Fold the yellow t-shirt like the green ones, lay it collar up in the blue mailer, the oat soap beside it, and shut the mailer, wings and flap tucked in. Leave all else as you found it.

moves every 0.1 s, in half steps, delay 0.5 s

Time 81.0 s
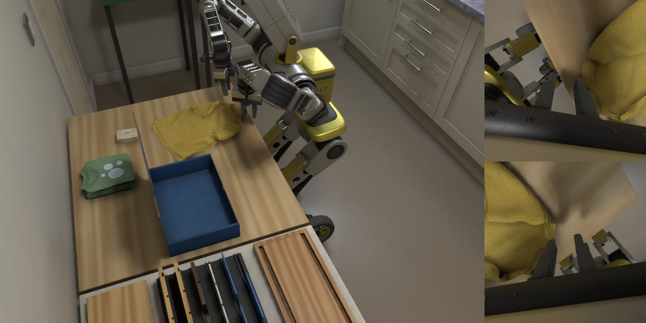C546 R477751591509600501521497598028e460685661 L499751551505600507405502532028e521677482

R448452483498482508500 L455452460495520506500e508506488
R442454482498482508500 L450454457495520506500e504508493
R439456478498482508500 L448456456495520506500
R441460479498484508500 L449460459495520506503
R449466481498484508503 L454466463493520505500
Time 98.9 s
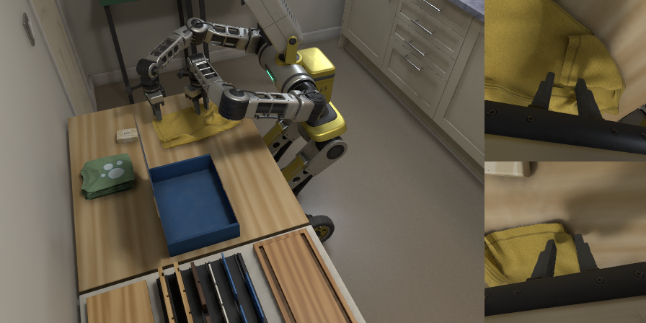C546 R409762561501600498454502589030e446704623 L453760566500600500570500571033e486703502

R500506500498500499496 L500506500500500500495
R501504498 L501502503
R502502496500500500495 L501500503500500500490
R502502496 L503500504
R502502496500500500496 L504500502500500500485
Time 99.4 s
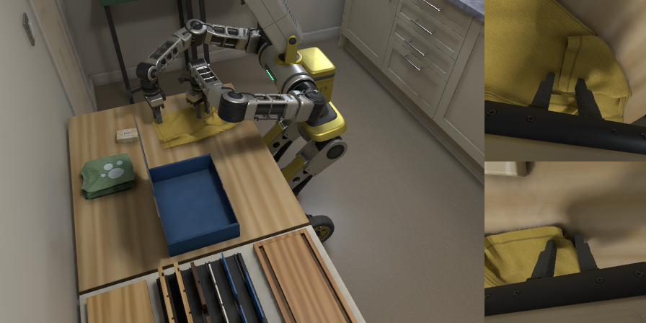C546 R409766560504600494454507589030e446707624 L453765566500600500570500571033e486705502

R502502496 L503500504
R502502496500500500496 L503502504500500500496
R503502495
R502502496500500500496 L504500502500500500495
R502502496 L503500504
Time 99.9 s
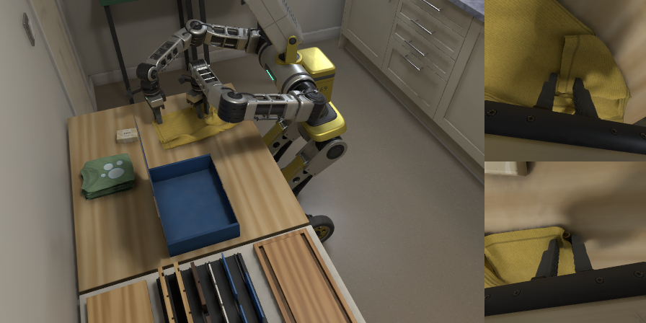C546 R409766560504600494454507589017e446707624 L454765567500600500570500571018e486705502

R502502496500500500497 L503500504500500500497
R503502495 L503502504
L504502502
R502502496 L503500504
R503502495 L503500504
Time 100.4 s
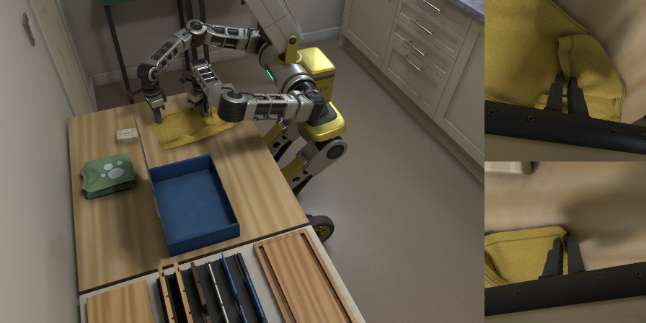C546 R410766559504600494454507589008e446707624 L454765568500600500570500571009e485705503

hold
hold
hold
hold
R500498500505500503500 L501494498500496500500
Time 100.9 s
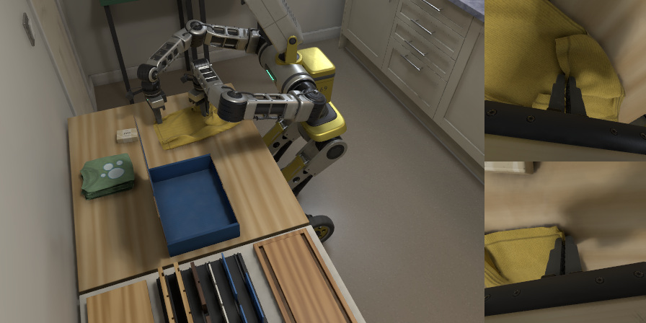C546 R410766558503600494454507589004e446707623 L455765569500600500570500571004e485705503

R500492500511500505500 L501488498500494500500
R502484496512500506500 L504480497500494500500
R500478496512500508500 L504474496500492500500
R501478494512500508500 L505476494500492500500
R504484493512500508500 L506480496500492500500
R504488493512500508500 L507486495500490500500
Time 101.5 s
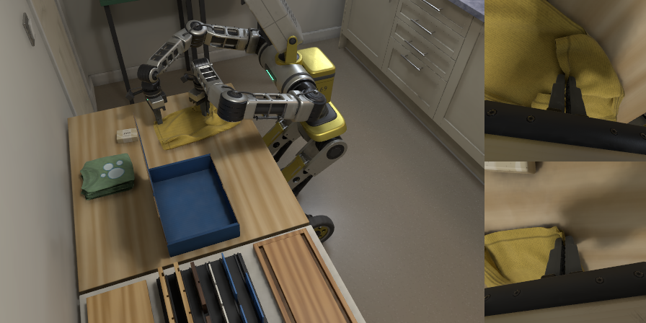C546 R410766558502600498454503589003e446706621 L456764569500600500569500573004e486704503

R505490491512500508500 L509490491498488499500
R505494489514500507500 L511494488498486499500
R506496488514500507500 L513496488500486500500
R507496486512500508500 L515496488500486500500
R507496486512500508500 L515496488500486500500
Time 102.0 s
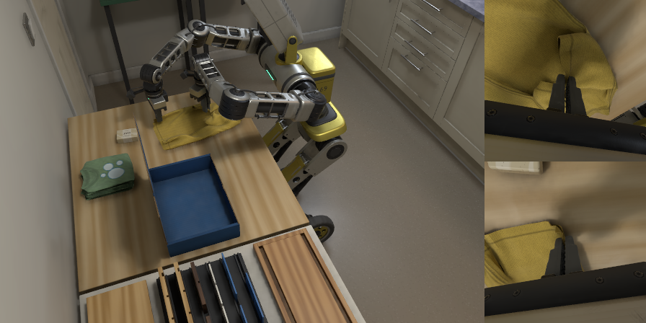C546 R411761556495600507454491588003e449702615 L457759568500600500563500577004e487701501

R507496486513500509500 L515496488500486500500
R507498486514500507500 L513498487500486500500
R506500488511500505500 L513500487500488500500
R506504488508500506500 L513504488501490498500
R507506486510500507500 L513506487501490498500e512494486
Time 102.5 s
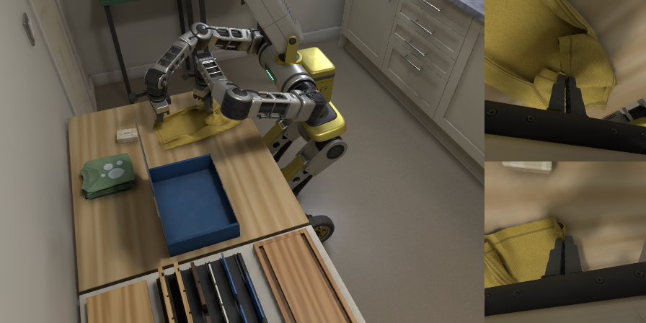C546 R413760553487597519455477587003e453701606 L460757564500600500553500585004e490699498

R508510484511500505500 L515508488500488500500
R507512486509500505500 L515508488500488500500
R506512488508500506500 L513508488500490500500
R505510489510500507500 L513508488500490500500
R505508491511500505500 L510508489500490500500
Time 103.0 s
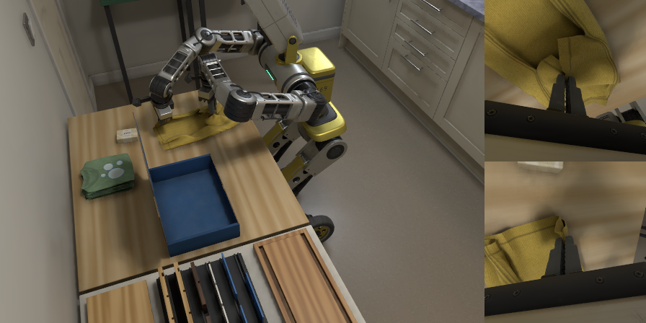C546 R415759549481594529457465584003e457703597 L464757561500600500542500591004e492698494

R504506493509500505500 L506506492500490500500
R502504496508500506500 L504504496500490500500
L503502499
L500502500500498500500
R500500500
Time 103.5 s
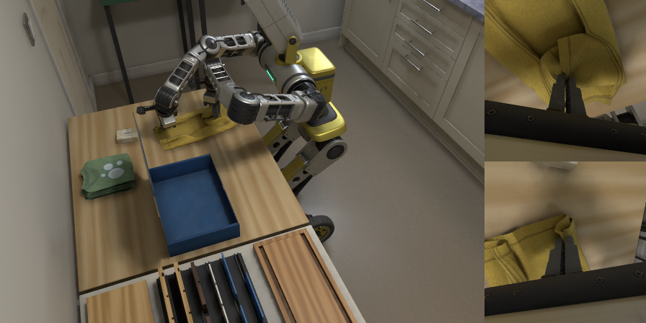C546 R416762546476589538460455580003e461707589 L468759558500600500533500595004e495697490

L500500500
hold
L500500500500498500500
L503500499500494500500
L505500498500490500500
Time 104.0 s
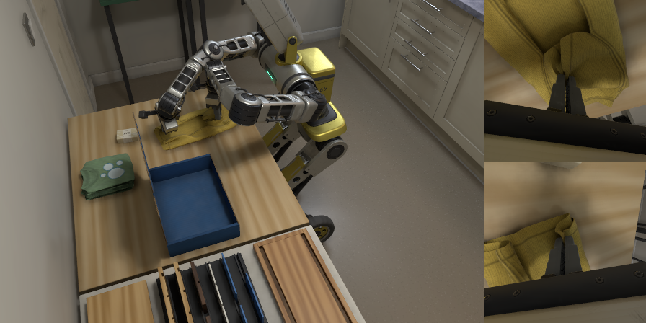C546 R417763545473587542461450578003e462709587 L469760557500600500527500596004e495697490

R501500498 L510498498500488500500
L514498498500488500500
R500502496 L517500497500488500500
L518500496498488499500
R502502496 L518500496498488499500
R502500496 L515500496500488500500
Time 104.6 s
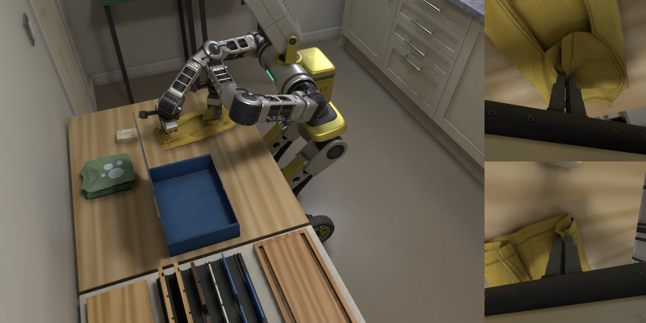C546 R417763545473587542461450578003e463709587 L470760557500600500521500598004e496697489

L511500496500488500500
L507500499500490500500
hold
L500498500500498500500
hold
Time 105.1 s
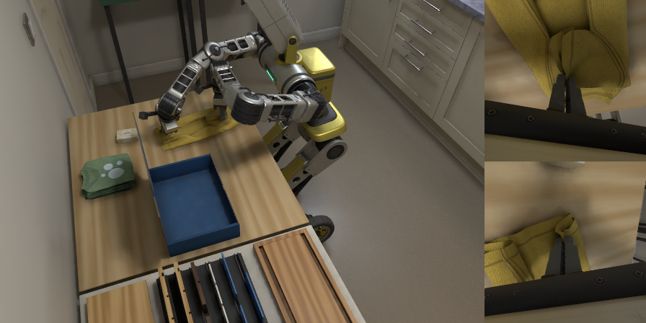C546 R417763544473587542461450578003e463710586 L475760556500600500508500600004e498695488

L500500500
hold
R500500500500500500505 L500500500500500500505
hold
R500498500500500500508 L500500500500500500509
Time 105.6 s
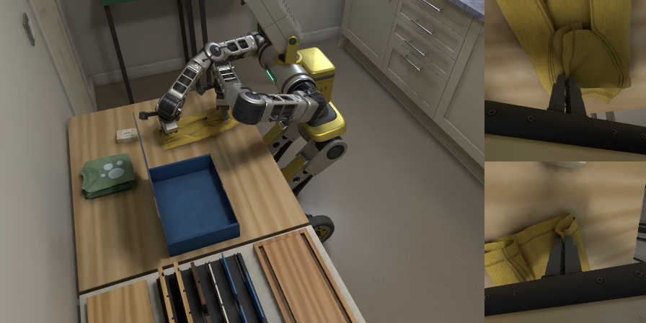C546 R417763544473587542461450578003e463710585 L476760556500600500504500600004e498695488

hold
R501496498500500500507 L501500498500500500509
R501496498
R501494498 L501498498500498500500
R501490498493502496500 L501492498500490500500
R504484496486506493504 L499482497500480500500
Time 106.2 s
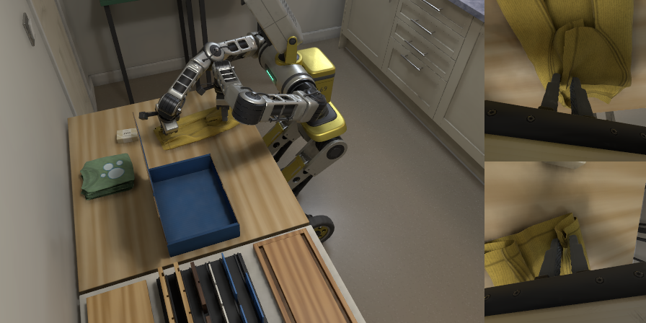C546 R417763544473587542461450578015e463710585 L476760556500600500504500600017e498695488

R506476496482508491500 L498470495500474500500
R506470496479508492500 L499460493500474500503
R504468496479508492500 L497454492500474500500
R506468496482508491504 L497454492500474500500
R506472496482508491500 L496460489500474500500
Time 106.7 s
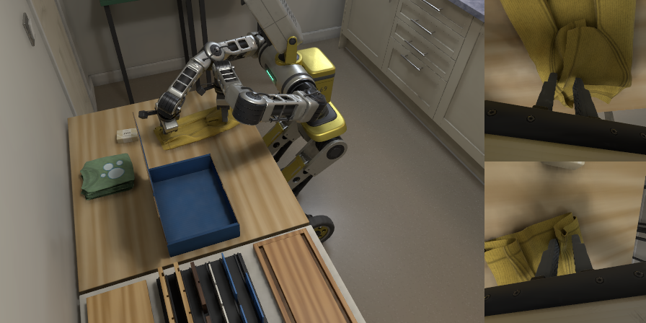C546 R418761543476590538462456581026e463708587 L476758555500600500497500600026e499694487

R504476497481508493500 L496468489500472500500
R501482498485516495500 L496478487503470499500
R499488502489524495500 L493484483503468499503
R499490506490528493500 L492488480503466499500
R496490512489528495500 L490488479503466499500
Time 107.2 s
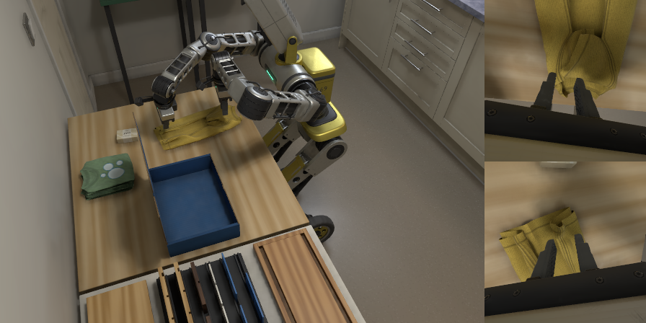C546 R419753542486596524465472589030e459701594 L475747553500600500474500597029e504688486

R494490512491528495500 L488488476504466500500e522492487
R493490514491528495503 L487488473504466502500
R492492516491528495500 L486488470504468502500
R491492518491528495500 L482490469503468499500
R491492518491530495500 L480492468503466499500
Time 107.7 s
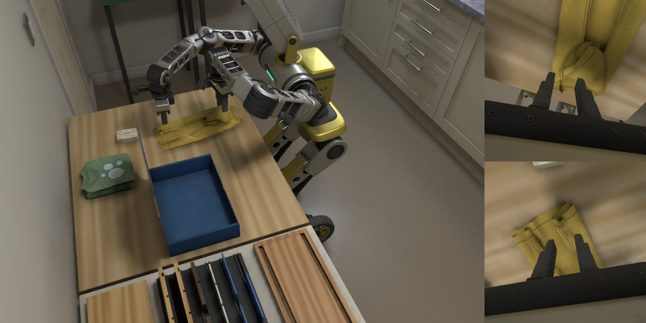C546 R419748543495599512485487598030e457700599 L473742548500600503444498583032e508686483

R491492518489528495500 L480492469503466499500
R492494516489528495500 L477492470504466500500
R492496516491528495500e493490528 L474494471504466502500
R494496512491528495500 L474496471502466501500
R493496510491528495500 L472496475503466499500
